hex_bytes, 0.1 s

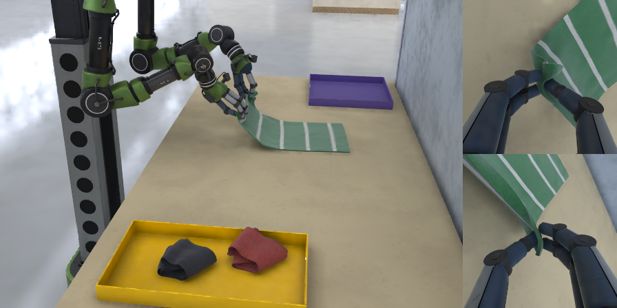R 34 647 1676, 75 66 -9, 49 -64 -60, 0, tips 0 -6 146, 12 7 147, -12 6 147. L 62 648 1876, 23 97 -4, 64 -18 -75, 0, tips 0 12 145, 12 -4 146, -12 -4 146. Base. Camera 1571, 0 43 90, 100 0 0

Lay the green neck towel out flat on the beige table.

7727197EC8587D37F8FFF80080080080080080080080080076675188D8547C7814FFF800800800800800800800800800800800800
